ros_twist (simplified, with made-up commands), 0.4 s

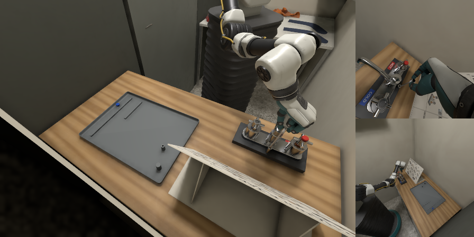R 638 -292 172, 0 0 -100, 78 62 0, 3, tips 15 34 124, 16 58 125, 7 45 63, -10 43 56, -22 41 51. Base. Camera 809 -699 589, -62 20 -76, 35 93 -4

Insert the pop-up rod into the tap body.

twist: {linear: {x: -0.001, y: 0.000, z: -0.019}, angular: {x: 0.00, y: 0.00, z: 0.02}}
gripper: {position: 0.000}
thumb: {thumb_x: 0.000, thumb_y: 0.000, thumb_z: 0.000}
index: {index_x: 0.000, index_y: 0.000, index_z: 0.000}
middle: {middle_x: 0.000, middle_y: 0.000, middle_z: 0.000}
ring: {ring_x: 0.000, ring_y: 0.000, ring_z: 0.000}
little: {little_x: 0.000, little_y: 0.000, little_z: 0.000}
cmd_vel: {linear: {x: 0.000, y: 0.000}, angular: {z: 0.000}}
